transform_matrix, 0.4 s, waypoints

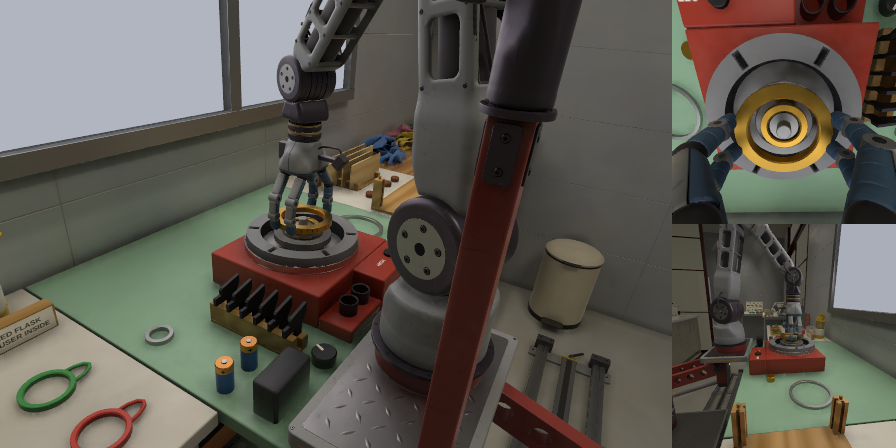R 615 -117 136, 0 -1 -100, 0 100 -1, 101, tips 19 -59 147, 18 58 147, -18 57 147, -18 -58 147. Base. Camera 182 518 486, 44 -79 -43, -85 -52 6
matrix: -1.000 0.004 0.000 0.615 0.004 1.000 -0.008 -0.117 0.000 -0.008 -1.000 0.136; gripper: 0.101; thumb: 0.019 -0.059 0.147; index: 0.018 0.058 0.147; middle: -0.018 0.057 0.147; ring: -0.018 -0.058 0.147
base: 0.000 0.000 0.000

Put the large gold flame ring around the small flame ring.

matrix: -1.000 0.003 0.000 0.615 0.003 1.000 -0.008 -0.117 0.000 -0.008 -1.000 0.118; gripper: 0.087; thumb: 0.018 -0.043 0.148; index: 0.018 0.031 0.148; middle: -0.018 0.029 0.146; ring: -0.018 -0.027 0.146
